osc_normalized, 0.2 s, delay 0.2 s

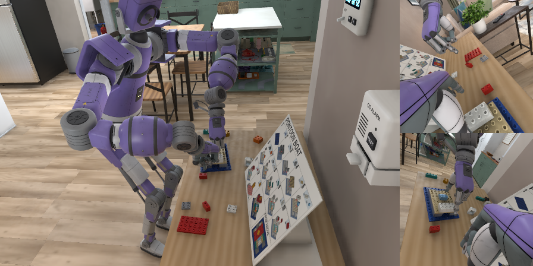R 455 -260 134, -7 3 -100, 35 94 0, 0, tips 21 44 80, 17 48 124, 6 43 74, -10 40 66. L 426 -89 84, -1 0 -100, -40 92 1, 71, tips 15 12 123, 15 -105 124, 7 -44 74, -10 -40 66. Base. Camera 789 -979 761, -37 77 -52, 92 39 -7

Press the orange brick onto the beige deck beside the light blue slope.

[0.000, 0.000, 0.000, 0.000, 0.000, 0.000, 1.00, 0.000, 0.000, 0.000, 0.000, 0.000, 0.000, 0.000, 0.000, 0.000, 0.000, 0.000, 0.000, 0.104, 0.167, 0.068, 0.001, -0.017, 0.131, -0.02, -0.001, -0.012, -0.003, 0.000, 0.050, -0.002, 0.000, 0.000, 0.000, 0.000, 0.000, 0.000, 0.000, 0.000, 0.000]
